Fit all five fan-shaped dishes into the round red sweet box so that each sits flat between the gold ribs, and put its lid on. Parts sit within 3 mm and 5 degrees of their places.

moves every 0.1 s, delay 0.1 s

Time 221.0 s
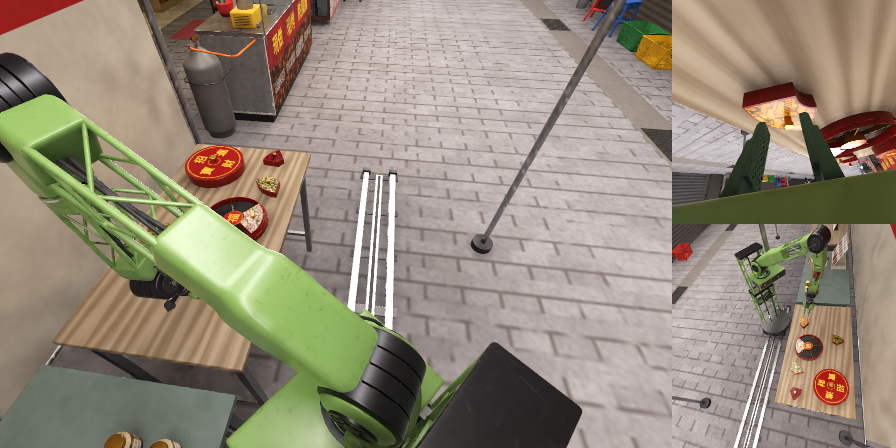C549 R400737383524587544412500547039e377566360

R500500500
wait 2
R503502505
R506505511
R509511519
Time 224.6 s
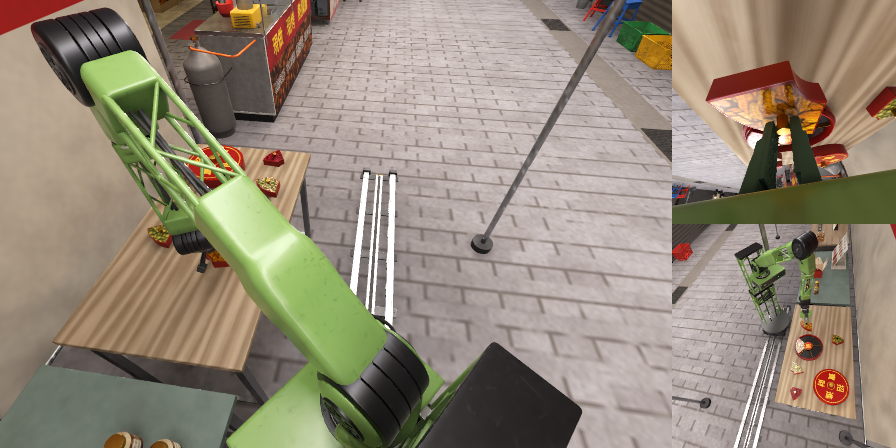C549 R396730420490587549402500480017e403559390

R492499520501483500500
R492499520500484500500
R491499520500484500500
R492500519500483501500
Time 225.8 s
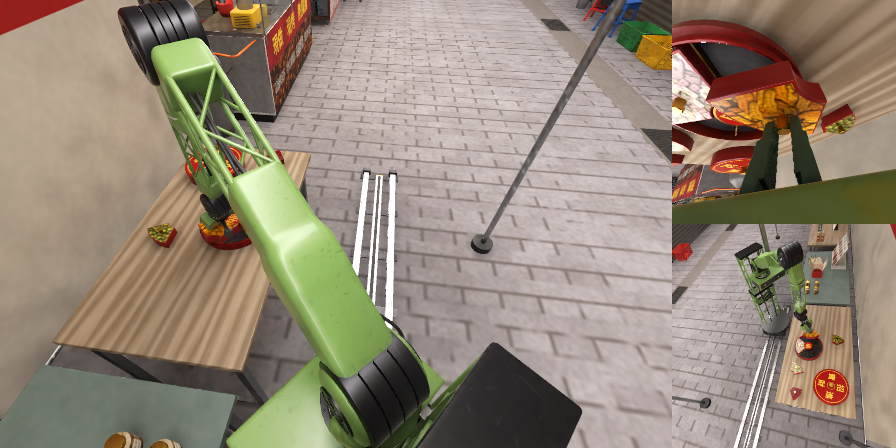C549 R386729446459586529442501418017e425561411

R493499519500483500500
R493499518500484500500
R493500518500484500500
R493500518500484500500
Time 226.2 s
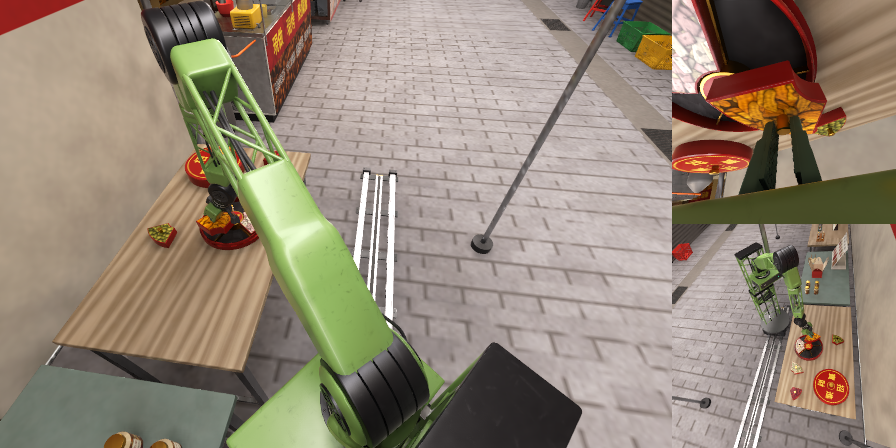C549 R383729453454586520461500408017e429563415

R493499517500484500500
R493499516500485500500
R494499517500485500500
R494500518500484500500
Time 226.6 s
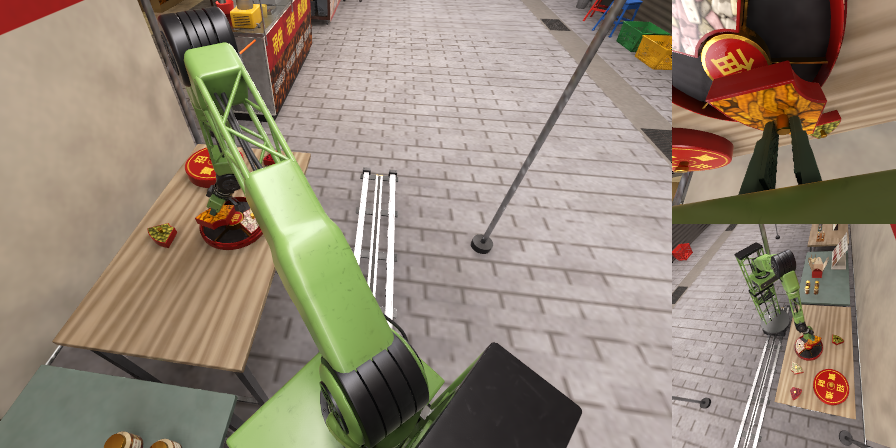C549 R380729460451586509483500401017e433566419

R493500519501483500500
R493500519501483501500
R494502519500483500500
R495504518500484500500
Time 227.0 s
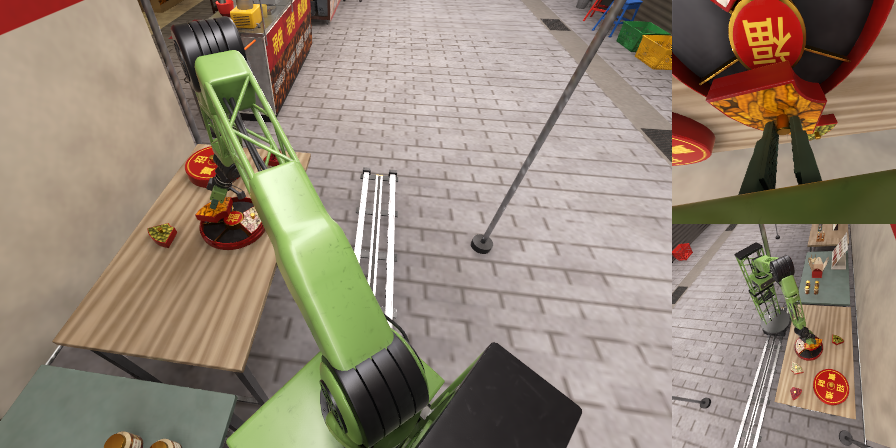C549 R377729469450586495511501401017e436574425

R494504516500485500500
R495504513500488500500
R497504510501492500500
R499502506501495500500
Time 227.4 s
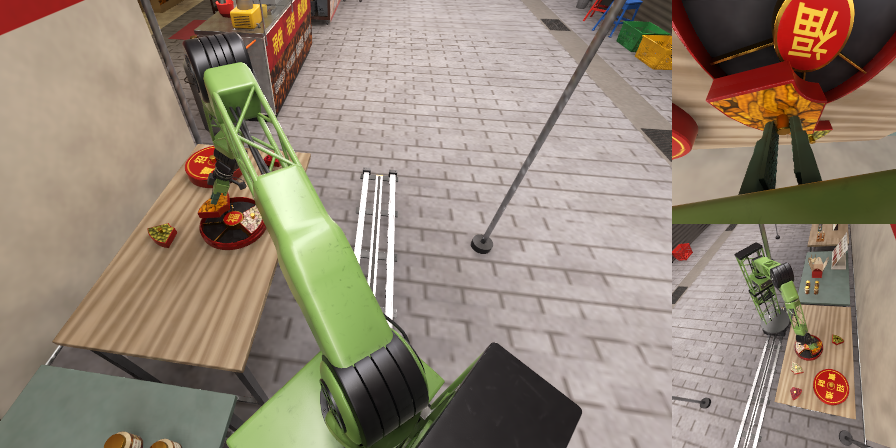C549 R374731476452587485531500405017e436581428

hold
hold
hold
hold
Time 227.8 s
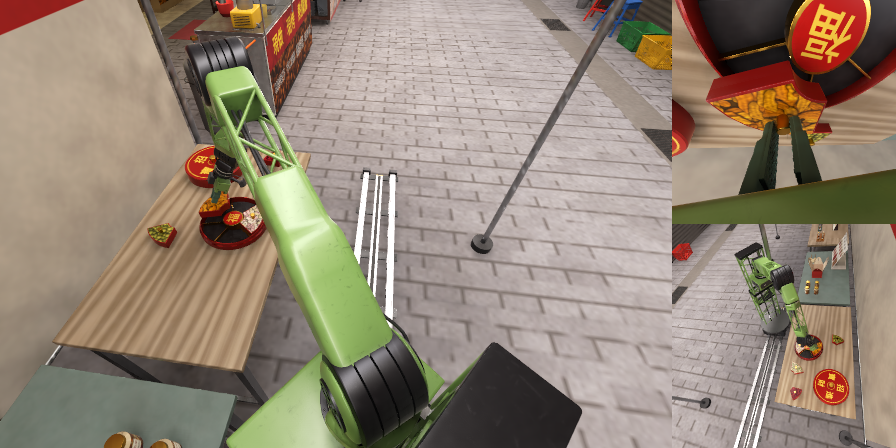C549 R374732477453587484534501406017e436582429

R499501500499500500500
R499504500498501500500
R499510500
R500514500
R500517500
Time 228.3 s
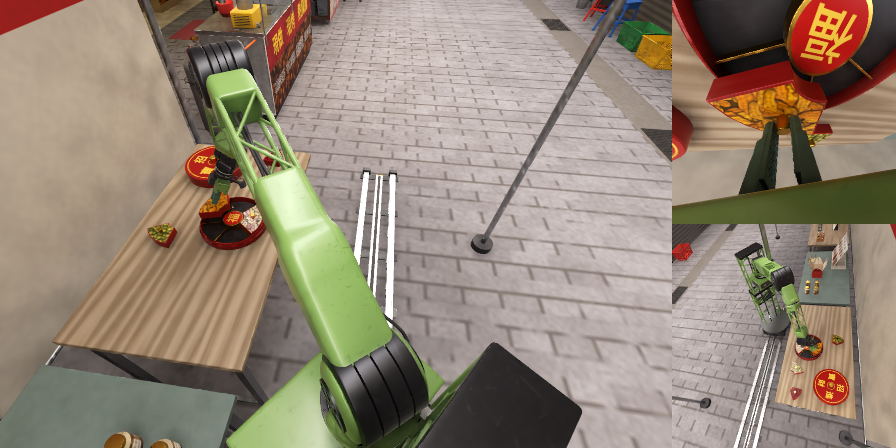C549 R374735477453586483533499406017e435585430

R500518500
R500515500
R500511500
R500506500
